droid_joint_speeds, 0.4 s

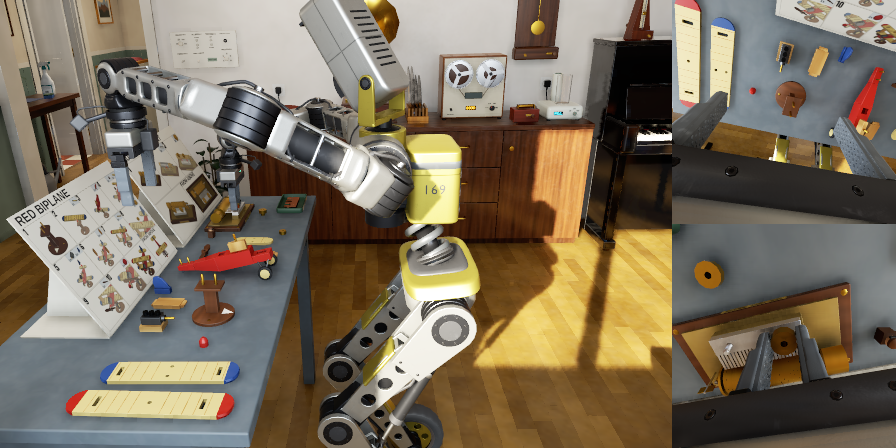R joints 95 62 -104 85 -87 81 -156, 476 -386 59, 0 0 -100, 4 100 0, 25. L joints 128 30 -115 68 -59 99 -147, 511 214 305, 0 0 -100, 0 -100 0, 110. Torso joints 309. Base. Camera 98 1184 612, 4 -93 -37, -100 -3 -3

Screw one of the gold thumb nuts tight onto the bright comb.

[0.00, -0.01, 0.01, 0.00, -0.01, 0.02, -0.10, 0.89, 0.00, 0.00, 0.00, 0.00, 0.00, 0.00, 0.00, 0.00, 0.000, 0.000, 0.000, 0.000]
